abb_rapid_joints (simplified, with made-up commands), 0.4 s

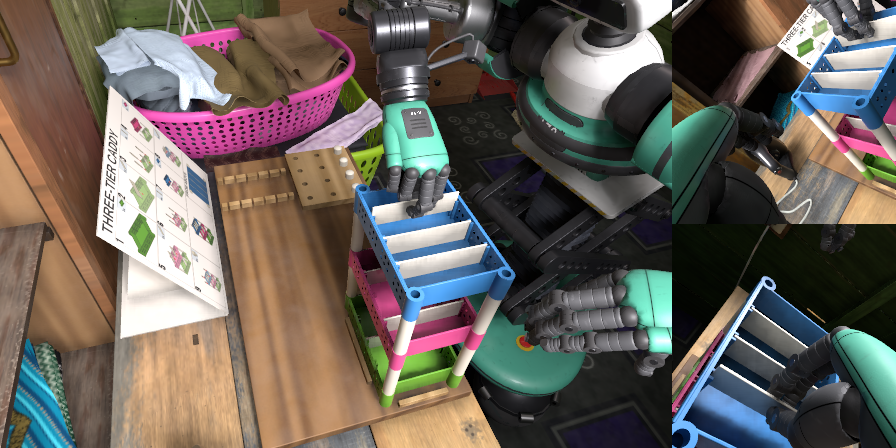R joints 122 21 -82 88 106 -64 -10, 541 99 326, 1 3 -100, 22 98 3, 0, tips 15 39 124, 24 52 125, 6 53 125, -10 43 56, -22 42 51. L joints 46 70 14 103 104 -87 -26, 520 364 360, 17 -18 -97, -67 70 -25, 96, tips 15 12 123, 21 -106 124, 4 -106 125, -12 -107 122, -28 -104 102. Torso joints 90. Base. Camera 863 449 752, -34 -61 -72, -89 45 4
T_ROB_R: MoveAbsJ [121.6,21.0,-81.6,87.7,106.0,-64.1,-9.8], v10, fine, tool0;
T_ROB_R: g_MoveTo 0.0;
T_ROB_R: Set_thumb [15.2,39.4,123.8];
T_ROB_R: Set_index [23.7,52.4,124.9];
T_ROB_R: Set_middle [6.1,53.2,125.0];
T_ROB_R: Set_ring [-10.4,43.0,55.6];
T_ROB_R: Set_little [-21.8,41.6,50.6];
T_ROB_L: MoveAbsJ [45.8,69.6,13.5,102.8,104.3,-86.7,-25.9], v10, fine, tool0;
T_ROB_L: g_MoveTo 96.0;
T_ROB_L: Set_thumb [15.1,12.1,123.1];
T_ROB_L: Set_index [21.1,-105.7,124.2];
T_ROB_L: Set_middle [4.0,-106.2,125.3];
T_ROB_L: Set_ring [-12.5,-106.9,121.5];
T_ROB_L: Set_little [-28.1,-104.4,102.2];
Set_torso [90.0];
Set_base [0.0,0.0,0.0];

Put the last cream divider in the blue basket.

T_ROB_R: MoveAbsJ [119.0,23.0,-81.6,90.3,104.8,-61.1,-10.5], v40, fine, tool0;
T_ROB_R: Set_thumb [17.0,50.5,119.9];
T_ROB_R: Set_index [22.2,46.3,122.4];
T_ROB_R: Set_middle [5.6,47.9,122.3];
T_ROB_R: Set_ring [-10.2,42.5,55.6];
T_ROB_R: Set_little [-21.2,41.1,51.5];
Set_base [0.2,0.0,0.0];
